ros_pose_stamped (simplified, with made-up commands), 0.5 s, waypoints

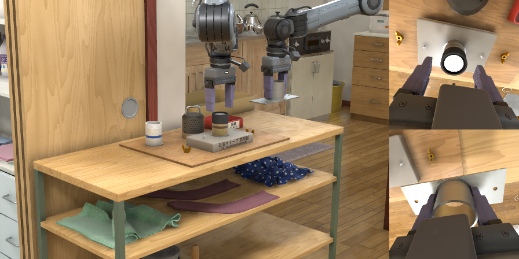R 95 -107 155, 0 0 -100, -3 -100 0, 60. L 163 90 133, 0 0 -100, -3 -100 0, 76. Base. Camera -1145 1604 547, 66 -71 -24, -73 -68 0
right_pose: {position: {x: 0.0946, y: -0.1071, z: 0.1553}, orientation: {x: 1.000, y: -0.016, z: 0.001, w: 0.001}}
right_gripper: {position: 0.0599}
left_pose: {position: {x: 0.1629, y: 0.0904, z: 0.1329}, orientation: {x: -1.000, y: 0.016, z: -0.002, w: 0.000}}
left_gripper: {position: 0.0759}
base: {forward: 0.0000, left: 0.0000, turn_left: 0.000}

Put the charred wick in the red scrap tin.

right_pose: {position: {x: 0.0946, y: -0.1071, z: 0.1557}, orientation: {x: 1.000, y: -0.016, z: 0.001, w: 0.001}}
right_gripper: {position: 0.0500}
left_pose: {position: {x: 0.1607, y: 0.0903, z: 0.0850}, orientation: {x: -1.000, y: 0.017, z: -0.001, w: 0.000}}
base: {forward: -0.0002, left: 0.0002, turn_left: 0.000}
